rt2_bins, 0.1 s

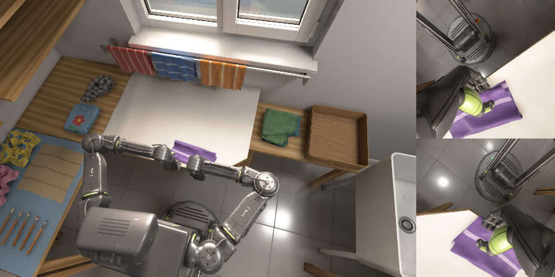R 399 -88 840, 67 0 -74, -74 2 -67, 30, tips 15 25 124, 21 70 125, 4 70 126, -12 69 122, -28 70 109. L 408 91 842, 67 0 -75, 75 0 67, 28, tips 15 -25 124, 21 -68 125, 4 -69 125, -12 -69 122, -27 -71 109. Base. Camera 148 -242 1887, 36 16 -92, 25 -97 -7

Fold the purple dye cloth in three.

0 131 128 129 128 128 128 178 128 128 128 128 128 128 128 128 128 128 128 128 128 128 128 136 128 128 128 128 128 180 128 128 128 128 128 128 128 128 128 128 128 128 128 128 128 128 128 128
